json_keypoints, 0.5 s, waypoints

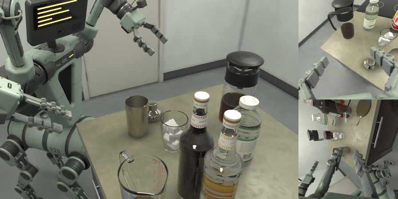R 472 -510 1124, 57 53 -63, -54 -34 -77, 33. L 580 -51 1147, 77 -6 -64, -5 -100 3, 116. Camera 859 -939 1529, -29 79 -54, 94 34 -1
{"right": {"points": [402.6, -573.1, 1199.6, 485.8, -501.2, 1144.7, 457.4, -519.1, 1103.8]}, "left": {"points": [487.8, -44.0, 1223.4, 576.4, -119.1, 1148.9, 583.8, 16.7, 1145.2]}}

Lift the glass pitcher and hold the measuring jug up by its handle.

{"right": {"points": [425.1, -598.3, 1132.0, 504.9, -509.8, 1102.2, 506.3, -541.2, 1059.5]}, "left": {"points": [537.9, -50.5, 1158.3, 641.9, -126.3, 1108.8, 650.5, 9.4, 1105.8]}}
